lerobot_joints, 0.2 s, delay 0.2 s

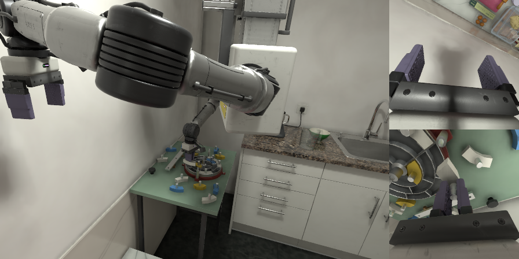R joints -2 64 -55 124 32 -68 96, 212 -317 953, 0 0 -100, 58 81 0, 13. L joints 114 57 -101 95 104 -98 38, 525 358 1427, 0 0 -100, 0 100 0, 94. Torso joints 605. Base. Camera 183 814 1572, 1 -93 -36, -100 -3 6
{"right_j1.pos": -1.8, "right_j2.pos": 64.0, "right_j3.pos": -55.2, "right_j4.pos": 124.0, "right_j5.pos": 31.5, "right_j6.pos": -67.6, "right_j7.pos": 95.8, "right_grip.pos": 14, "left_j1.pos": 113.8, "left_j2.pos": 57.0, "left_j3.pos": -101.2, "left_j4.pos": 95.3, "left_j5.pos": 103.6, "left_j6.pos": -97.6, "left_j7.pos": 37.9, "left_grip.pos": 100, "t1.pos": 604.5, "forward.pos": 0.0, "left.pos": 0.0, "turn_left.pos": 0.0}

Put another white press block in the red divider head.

{"right_j1.pos": -6.7, "right_j2.pos": 64.8, "right_j3.pos": -55.6, "right_j4.pos": 118.7, "right_j5.pos": 28.1, "right_j6.pos": -59.8, "right_j7.pos": 105.1, "right_grip.pos": 0, "left_j1.pos": 113.7, "left_j2.pos": 57.0, "left_j3.pos": -101.2, "left_j4.pos": 95.3, "left_j5.pos": 103.5, "left_j6.pos": -97.5, "left_j7.pos": 37.9, "left_grip.pos": 100, "t1.pos": 605.4, "forward.pos": 0.0, "left.pos": 0.0, "turn_left.pos": 0.0}
